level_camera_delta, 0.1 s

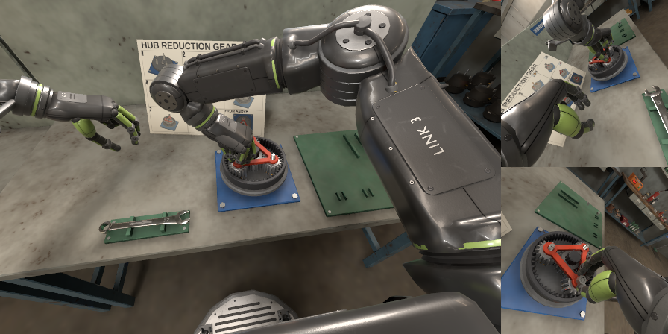R -32 384 351, 0 100 0, 100 0 -6, 11, tips 13 32 124, 24 59 125, 6 58 125, -10 43 56, -22 42 51. L -289 319 339, 16 98 8, -86 18 -48, 26, tips 15 -26 124, 23 -67 126, 6 -67 125, -10 -40 66, -21 -39 59. Base. Head -9 50. Camera 489, 0 77 64, 100 0 0

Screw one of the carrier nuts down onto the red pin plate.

R500500500499498500507t500495500i500504500m500504500r500500500l500500500 L500500500500500500501t500500500i500500500m500499500r500500499l500500500 B500500500
